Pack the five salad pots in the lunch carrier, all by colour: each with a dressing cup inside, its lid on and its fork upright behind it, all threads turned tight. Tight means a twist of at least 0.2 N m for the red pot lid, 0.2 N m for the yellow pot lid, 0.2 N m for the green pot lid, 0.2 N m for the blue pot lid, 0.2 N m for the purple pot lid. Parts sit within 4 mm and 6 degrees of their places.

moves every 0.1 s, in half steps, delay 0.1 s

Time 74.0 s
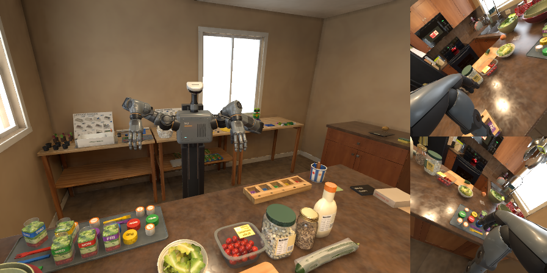C519 R409597511499600500515501401096t517487622i529606624m506607625r482607621e363560615 L545597508500600500484500599096t517513622i529394623m506393625r482393621e594593591

hold
R500494500 L500496500
R500484500e500484500 L500484500e500484500
R500468500e500466500 L500468500e500466500
R499454502e500456500 L499454502e500456500
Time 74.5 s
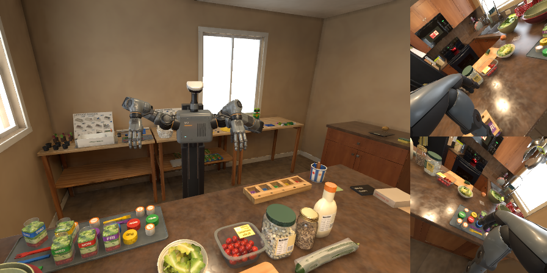C519 R409595511499600500515501401096t517487622i529606624m506607625r482607621e363559615 L545595507500600500484500599096t517513622i529394623m506393625r482393621e594592591

R501446503e499458497 L501446503e499452497
R500448500e499458497 L500446500e499452497
R500456500e500456500 L500456500e500456500
R500460500e500456500 L500460500e500458500
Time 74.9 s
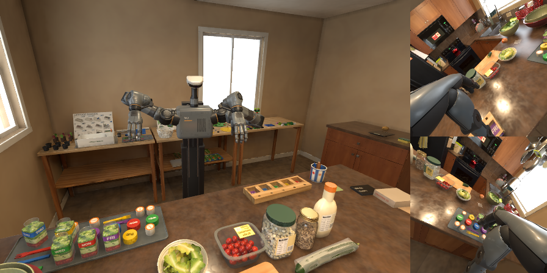C519 R409584511499600500515501401096t517487622i529606624m506607625r482607621e363550615 L545584508500600500484500599096t517513622i529394623m506393625r482393621e594582591

R500456500e500456500 L500456500e500456500
R500454500e500456500 L500454500e500456500
R500458500e502456501 L499460502e500458500
R500468500e501458503 L500468500e503464503
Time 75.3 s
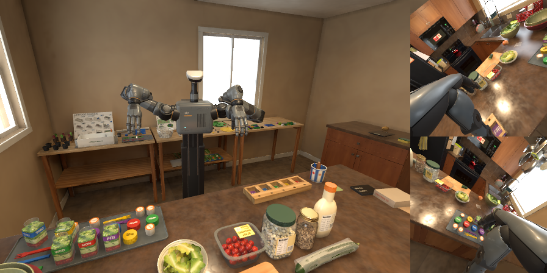C519 R409575511499600500515501401096t517487622i529606624m506607625r482607621e363540615 L545575508500600500484500599096t517513622i529394623m506393625r482393621e594572591

R500484500e501468503 L500484500e503476503
Re499486502
hold
hold
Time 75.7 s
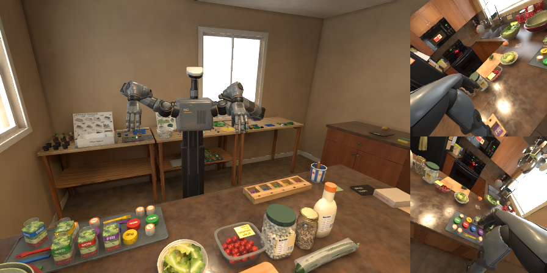C519 R409572511499600500515501401096t517487622i529606623m506607625r482607621e363534615 L545572508500600500484500599096t517513622i529394623m506393625r482393621e594567592

hold
hold
B504500497
B513500490
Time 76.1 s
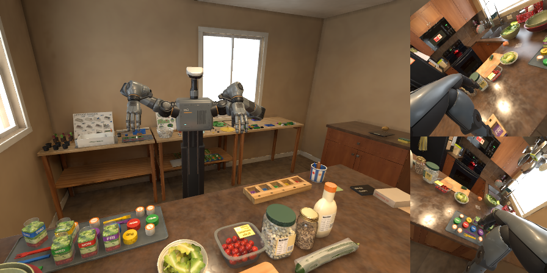C519 R409572511499600500515501401096t517487622i529606623m506607625r482607621e363534615 L545572508500600500484500599096t517513622i529394623m506393625r482393621e594567592

B526500480
R499504491 B537499470
R497506486 L498506484 B547498462
B554498457
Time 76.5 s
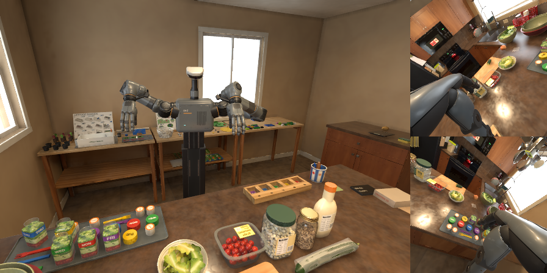C519 R402571505499600500509500400096t517487622i529606623m506607625r482607621e363534611 L537571493500600500491500600096t517513622i529394623m506393625r482393621e592567576

R495502496 B559497455
L496500498 B561497454
B561497454
B559498458
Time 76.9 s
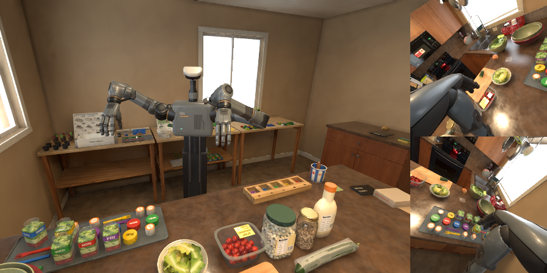C519 R385571491499600501495501400096t517487622i529606623m506607625r482607621e361534603 L517572459500600500505500600096t517513622i529394623m506393625r482393621e583567537

B553498461
B545498466
L501496507 B535499472
B524499483
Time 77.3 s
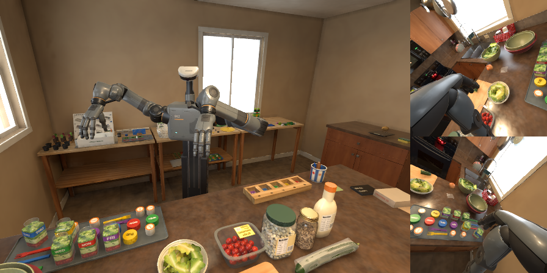C519 R369572480500600501483501401096t517487622i529606623m506607625r482607621e359534595 L496572434501600501516499599096t517513622i529394623m506393625r482393621e571567502

R504496510 L505494513 B512500493
B503500500
L508496507 B499500507
B499500515
